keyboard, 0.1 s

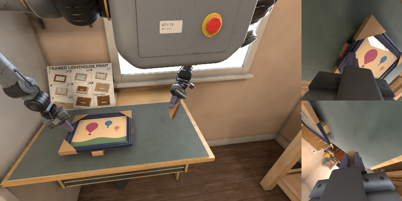R 119 494 671, -39 66 -64, 68 68 28, 21. L -416 519 533, 24 95 21, 81 -31 49, 0. Base. Camera 598, -1 55 83, 100 2 0

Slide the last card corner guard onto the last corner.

R> a3 r2 s9 i4 q4 j7 x4 L> z2
